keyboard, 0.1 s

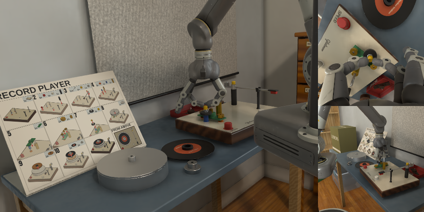R 145 282 1078, -2 100 1, -98 -2 21, 8, tips 0 -18 158, 30 96 176, 0 13 160, -30 95 176. Base. Camera 390, -2 24 97, 100 9 0

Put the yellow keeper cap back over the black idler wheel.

> x1 thumb 0 -4 2 middle 0 5 2
